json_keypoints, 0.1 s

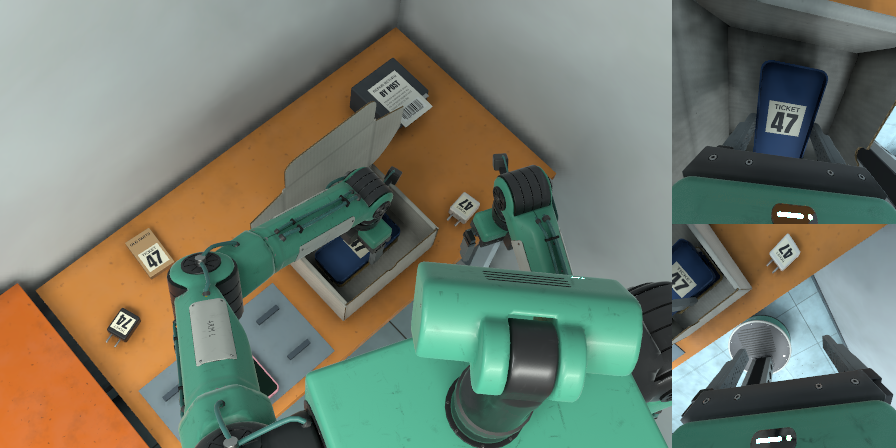R 405 -295 167, 0 0 -100, 0 -100 0, 110. L 534 -89 47, 0 0 -100, -93 -38 0, 78. Base. Camera -76 240 1629, 38 -17 -91, -34 -94 4
{"right": {"points": [405.3, -295.4, 286.7, 405.1, -230.3, 166.8, 405.0, -360.3, 166.7]}, "left": {"points": [533.8, -88.5, 166.8, 488.5, -106.9, 46.9, 578.9, -70.3, 46.7]}, "base": [0.0, 0.0, 0.000]}

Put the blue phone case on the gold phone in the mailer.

{"right": {"points": [405.0, -295.1, 286.6, 404.8, -230.1, 166.6, 404.8, -360.1, 166.6]}, "left": {"points": [532.8, -87.8, 147.0, 490.3, -105.5, 27.0, 576.1, -70.8, 27.1]}, "base": [0.0, -0.2, 0.000]}
